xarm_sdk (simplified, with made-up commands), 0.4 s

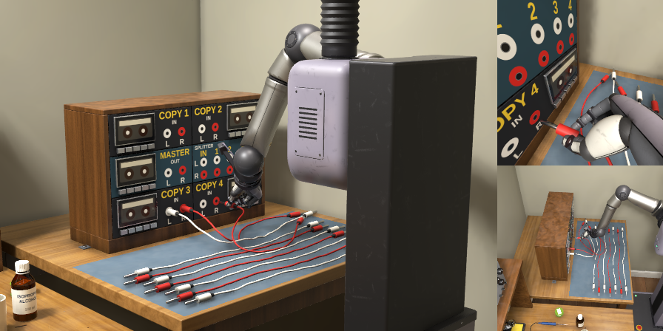R 573 -228 874, 68 15 -72, 0 -98 -21, 3, tips 14 28 104, 13 49 106, 6 38 53, -9 36 47. Base. Camera -802 1023 1334, 71 -68 -19, -69 -72 0
arm.set_servo_cartesian([572.7, -228.0, 874.5, -163.9, -41.9, -10.8])
arm.set_gripper_position(34)
arm.move_thumb(14.0, 27.7, 104.4)
arm.move_index(13.1, 49.4, 105.5)
arm.move_middle(5.6, 37.8, 52.9)
arm.move_ring(-8.8, 36.4, 46.8)
base.move(0.0, 0.0, 0.0)

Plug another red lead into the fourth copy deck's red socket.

arm.set_servo_cartesian([592.6, -229.6, 875.2, -164.1, -41.2, -11.7])
arm.set_gripper_position(0)
arm.move_thumb(15.1, 36.7, 101.5)
arm.move_index(14.2, 40.3, 102.5)
arm.move_middle(5.5, 37.5, 53.1)
arm.move_ring(-8.7, 35.9, 47.0)
base.move(0.2, 0.0, 0.0)
